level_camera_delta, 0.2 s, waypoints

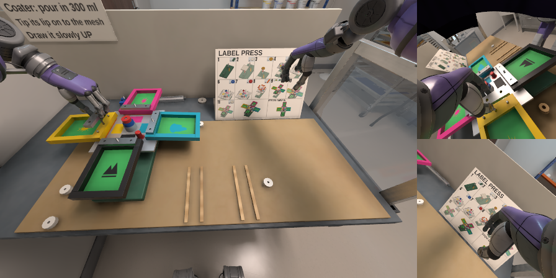R 281 236 454, 0 100 0, -29 0 96, 39, tips 15 20 124, 24 73 125, 6 74 125, -10 40 66. L -359 285 350, 0 100 0, -100 0 0, 18, tips 15 -30 124, 23 -63 125, 6 -64 125, -10 -43 55. Base. Head -2 50. Camera 465, 0 76 65, 100 0 0

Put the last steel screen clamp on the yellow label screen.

R500500500500500500501t500499500i500500500m500500500r500500500 L490510506500495501485t503471488i498514495m499513494r500500500
